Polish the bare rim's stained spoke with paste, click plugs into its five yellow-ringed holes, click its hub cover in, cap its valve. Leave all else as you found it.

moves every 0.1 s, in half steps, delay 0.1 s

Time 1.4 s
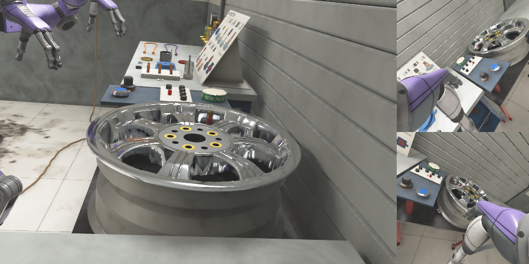C522 R402553482500600500596500471096t515488623i521606624m504606625r487607622e362507415 L422543574500600500404500529096t515512623i521394624m504394625r487393622e366540631

hold
B501499501
B504496504
B508491507
B512486511
B515481514
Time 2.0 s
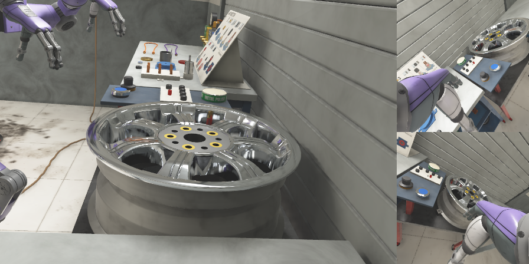C522 R403553481500600500596500472096t515488623i521606624m504606625r487607622e364507414 L422543574500600500404500528096t515512623i521394624m504394625r487393622e366540630

B519477518
B522473521
B525471524
B528468527
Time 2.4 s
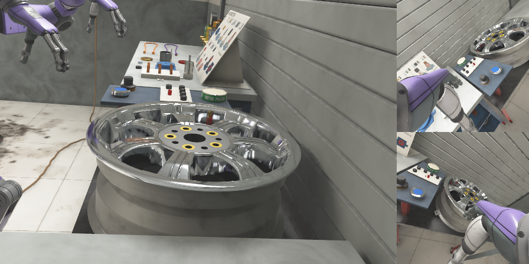C522 R409553475500600500597500477096t515488623i521606624m504606625r487607622e374507406 L424543569500600500403500523096t515512623i521394624m504394625r487393622e365540622

B531465529
B532463529
B533462531
B534461532
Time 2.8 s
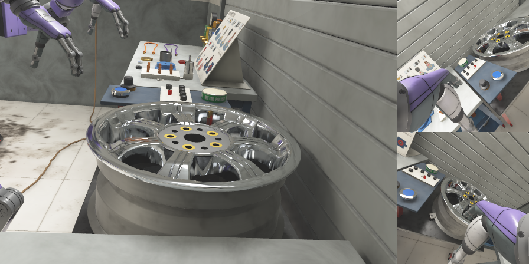C522 R420553467500600500599500484096t515488623i521606624m504606625r487607622e390507395 L428543561500600500401500515096t515512623i521394624m504394625r487393622e364540610

B534461532
B534461532
B533463531
B531464529
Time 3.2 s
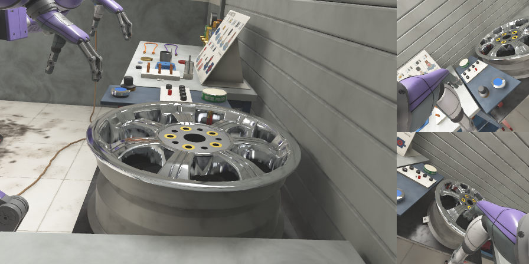C522 R433553459500600500600500494096t515488623i521606624m504606625r487607622e411507384 L432543553500600500400500506096t515512623i521394624m504394625r487393622e365540596

B530466528
B528468526
B526470524
B522474520
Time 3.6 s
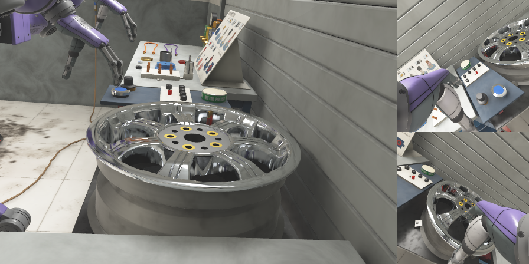C522 R446553452500600500600500502096t515488623i521606624m504606625r487607622e429507376 L437543546500600500400500498096t515512623i521394624m504394625r487393622e366540584

B518478518
B515482515
B512486512
B508491507
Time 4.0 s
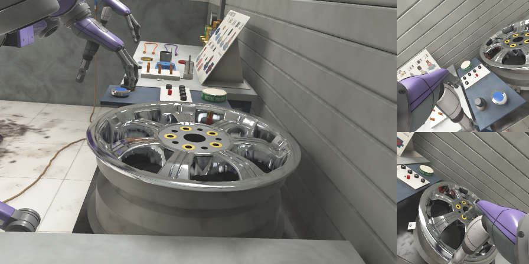C522 R454553449500600500600500507096t515488623i521606624m504606625r487607622e442507372 L440543542500600500400500493096t515512623i521394624m504394625r487393622e368540575

hold
hold
hold
hold
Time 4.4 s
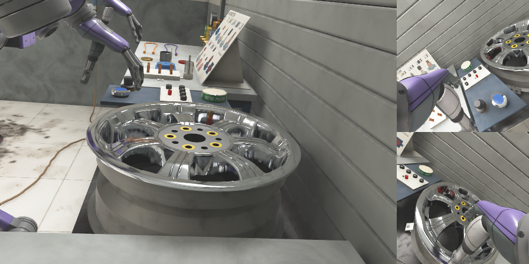C522 R457553448500600500600500508096t515488623i521606624m504606625r487607622e445507371 L442543541500600500400500491096t515512623i521394624m504394625r487393622e368540573

hold
hold
Li499500500m500510500r500504501
Li497500500m500534493r500524499
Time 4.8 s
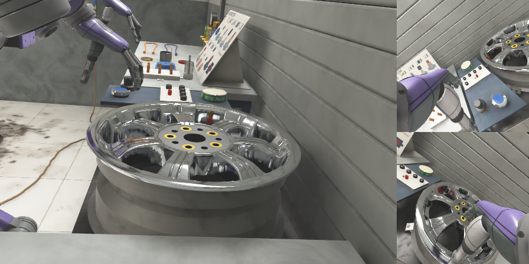C522 R457553448500600500600500508096t515488623i521606624m504606625r487607622e445507371 L441543541500600500400500491096t515512623i521394624m504394625r487393622e368540574

Li495500500m501554471r501558481
Li495500500m502548457r502559455
Lm501525463r503536450
hold
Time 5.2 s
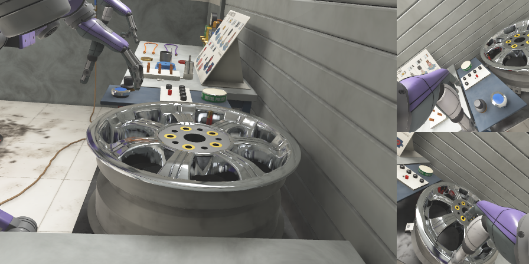C522 R457553448500600500600500508096t515488623i521606624m504606625r487607622e445507371 L441543541500600500400500491075t515512623i516395624m505449597r488451601e368540573

Lm501502493r500499488
Lm501500495r500499495
hold
hold
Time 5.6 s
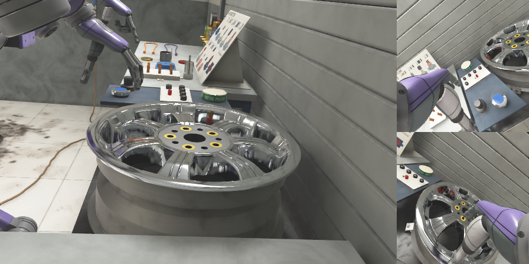C522 R457553448500600500600500508096t515488623i521606624m504606625r487607622e445507371 L441543541500600500400500491072t515512623i515395624m506457577r490459568e368540573

L506510499t500498501i500506502
L511518499t500493502i500513502
L510516501t500488501i500516501
Lt500487501i500511500
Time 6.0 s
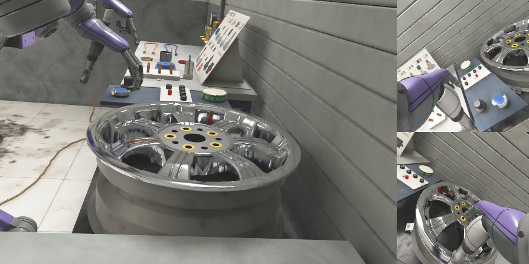C522 R456553448500600500600500508096t515488623i521606624m504606625r487607622e445507371 L443545541500600500400500491066t515510624i515401626m507456575r490460567e368541573

Li500509500
Li500505500
Lt500496499i500504500
Lt500492499i500504500
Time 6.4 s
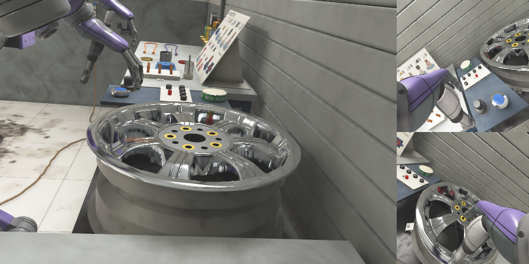C522 R457553448500600500600500508096t515488623i521606624m504606625r487607622e445507371 L443545541500600500400500491046t515496625i515416626m507456575r490460567e368541573

Lt500491500i500504500
Lt500501500r500500499
Lt501487499i502518498m500501498r500500498
L503500497500502500500t500498500i500501500m500500499r500500499
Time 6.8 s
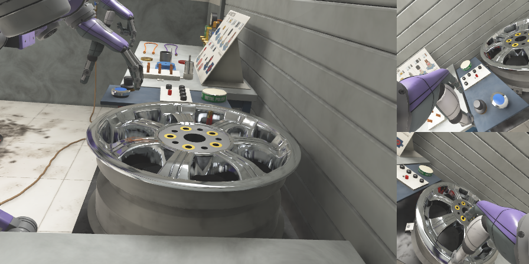C522 R457553448500600500600500508096t515488623i521606624m504606625r487607622e445507371 L443545541500600500400500491036t515489625i515420626m507456575r490460566e368541573

L504500495t500497500
L505502494502504501500r500500501e504496501
L508502491503506500500e507498501
L509502489503506500500e510498501
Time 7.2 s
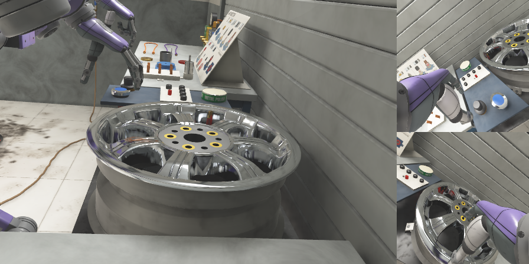C522 R456553448500600500600500508096t515488623i521606624m504606625r487607622e445507371 L444546541500600500400500493031t515485625i515422626m507456574r490460565e369540573

L511502491503506500500e507494501
L511502491502506501500e507490501
L511502491502508501500e504488501
L512502489503508500500e507490501
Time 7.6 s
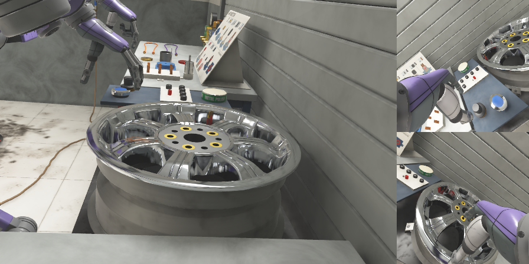C522 R457553448500600500600500508096t515488623i521606624m504606625r487607622e445507371 L446546539500600502400500498032t515485625i515421626m507456574r490460566e370539574

L511504491503508500500e504492501
L509504492503506500500e504488501
L511506493503506500500e502486501
Re498498499 L509504495503506500500e500486500
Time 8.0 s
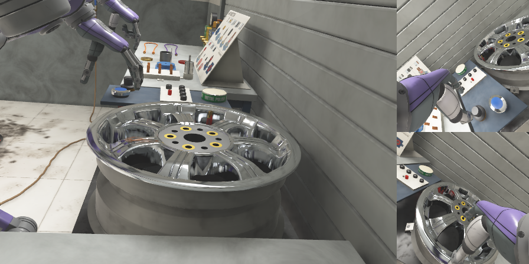C522 R457553448500600500600500508096t515488623i521606624m504606625r487607622e445507371 L448547537499600504400499503032t515485625i515421626m507456574r490460566e371536574

L508506499503506500500e498488499
L506508502503504500500e493490499
L505510504502504501500e491488498
L503510505e490488499
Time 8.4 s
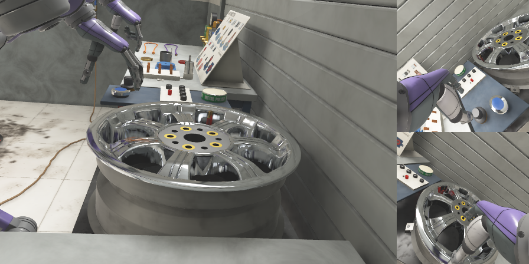C522 R457553448500600500600500508096t515488623i521606624m504606625r487607622e445506371 L450548537500600507400499507032t515485625i515421626m507456574r490460566e371534574

L505510507502502501500e490490499
L504512508e484484500
L502512510500502500500e477480499
L499512510497500500500e477486499
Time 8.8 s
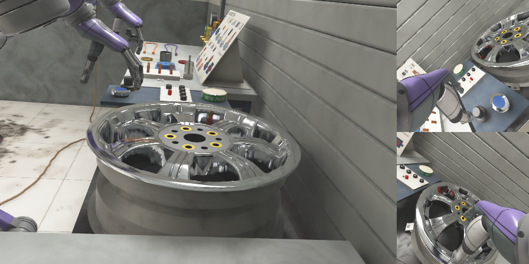C522 R457553448500600500600500508096t515488623i521606624m504606625r487607622e445506371 L450550538499600508400498508032t515485625i515421626m507456574r490460566e368531573

L499512510496500499500e482496500
L501514508496500499500e486504501
L501514508e490508502
L499514507497500500500e493510502
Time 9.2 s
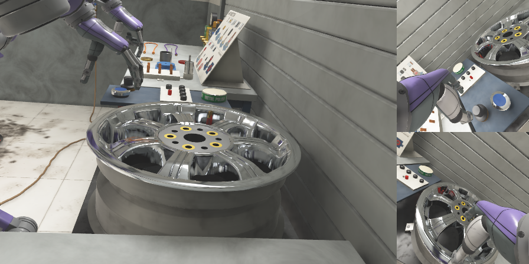C522 R457553448500600500600500508096t515488623i521606624m504606625r487607622e445507371 L450553540499600505400499509032t515485625i515421626m507456574r490460566e365530573

Re502500501 L501514506496500499500e499526502
L500512503496500499500e497522503
Re501498498 L500512503496502499500e499520502
L500510503496502499500
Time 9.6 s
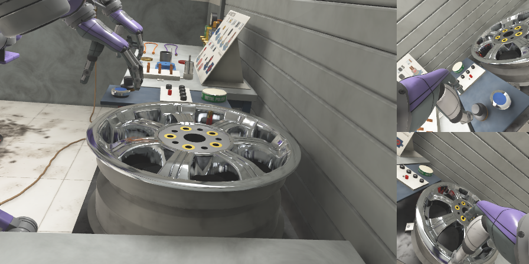C522 R457553448500600500600500508096t515488623i521606624m504606625r487607622e445507371 L450555541500600503400499509032t515485625i515421626m507456574r490460566e363533573

L502508501
L502508501497500500500
hold
L500502500
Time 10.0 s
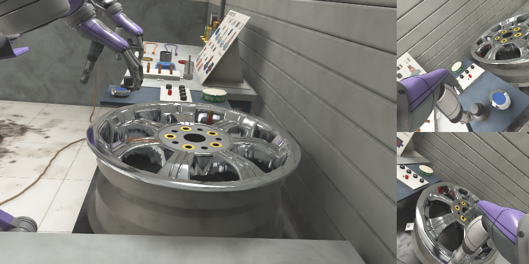C522 R456553448500600500600500508096t515488623i521606624m504606625r487607622e445506371 L451557541500600500400500510032t515485625i515421626m507456574r490460566e363534573

hold
hold
L500534500t500497500i500501500
Re500500500 L499568502t500491500i500507500e481514497
L499582502t500486500i500512500
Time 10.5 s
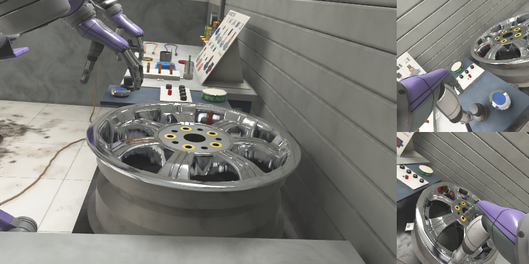C522 R457553448500600500600500508096t515488623i521606624m504606625r487607622e445506371 L451560541500600500400500510031t515485625i515421626m507456574r490460566e362535573

L500572500i500512500
L500554500t500496499i500504499
L500536500t500492498i501508498m500500498r500500498
L500520500i501509498m500500497r500500497
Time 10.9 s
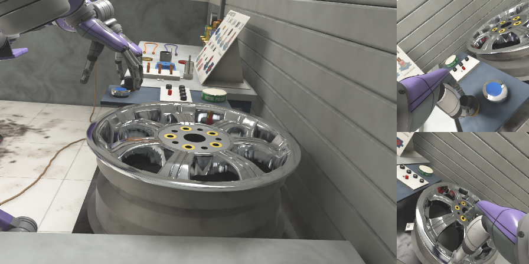C522 R456553448500600500600500508096t515488623i521606624m504606625r487607622e445506371 L451574541500600500400500510016t515474625i515431626m507456574r490460566e358537573

Lt501490498i501509498m500500497r500500497
Lt502489497i501510498m500500497r500500497
Lt502488497i501511498m500500497r500500497
Lt502487497i502512497m500500497r500500497
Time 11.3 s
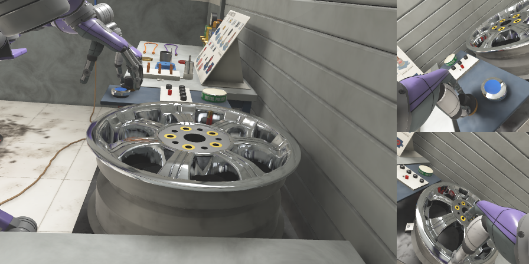C522 R456553448500600500600500508096t515488623i521606624m504606625r487607622e445506371 L451576541500600500400500510014t515473624i515433625m507456570r490459563e358537573

Lt502486496i502513496m500500497r500499497
hold
Lt502485496m500500497r500499497
R500500497 L500500500
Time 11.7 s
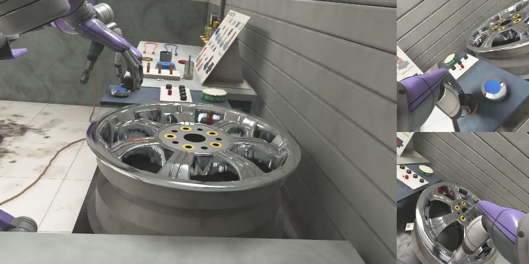C522 R456553448500600500600500508096t515488623i521606624m504606625r487607622e445506371 L451576541500600500400500510013t515473624i516433625m507456566r490459559e358537573

R501496480 L500482500m500500497r500499498
R503492459 L503462500
R505486434 L523452498500496500500
R507482417 L548458496500494500500
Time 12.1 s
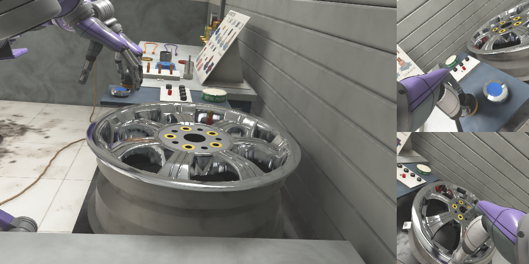C522 R457552442500600500600500508096t515488623i521606624m504606625r487607622e443507367 L451572541500600500400500509013t515473624i515433625m507456563r490457556e358537573

R510480401 L578470494500494500500
R509480393 L596480494502494501500
R509478390e416528407 L604490493502494501500
R509478390 L606496492500494500500
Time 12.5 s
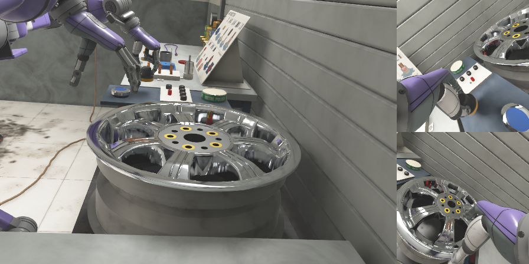C522 R459548422500600500600500508096t515488623i521606624m504606625r487607622e432513347 L468566540499600500400499505013t515473624i515433625m507456563r490457556e374533573

R507478391 L606500492501494498500
R509478390 L607498493501494498500
R509478390 L607498493500494497500
R509478393 L609498494500494497500
